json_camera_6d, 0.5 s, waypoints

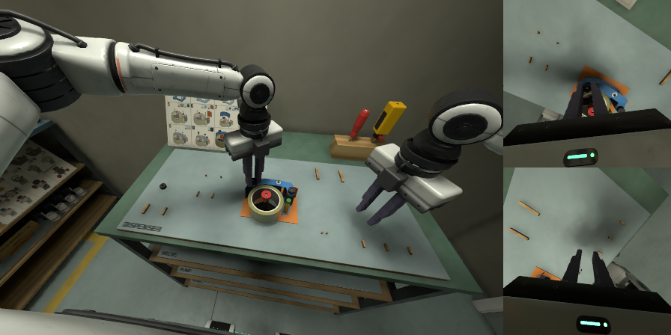R 286 113 411, 0 71 71, 30 68 -67, 27. L 5 35 489, 0 70 71, 88 -33 33, 19. Base. Head 8 45. Camera 465, 0 -70 -71
{"right": {"position": [0.286, 0.113, 0.411], "rotation": [0.955, -0.209, 0.209, 0.295, 0.677, -0.674], "gripper": 0.027}, "left": {"position": [0.005, 0.035, 0.489], "rotation": [-0.468, -0.628, 0.622, 0.884, -0.330, 0.331], "gripper": 0.019}, "base": [0.000, 0.000, 0.000], "head": [0.131, 0.793]}

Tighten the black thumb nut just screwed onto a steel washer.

{"right": {"position": [0.286, 0.113, 0.412], "rotation": [0.960, -0.200, 0.196, 0.280, 0.680, -0.678], "gripper": 0.027}, "left": {"position": [0.005, 0.035, 0.490], "rotation": [0.513, -0.608, 0.606, 0.858, 0.367, -0.358], "gripper": 0.009}, "base": [0.000, 0.000, -0.001], "head": [0.132, 0.792]}
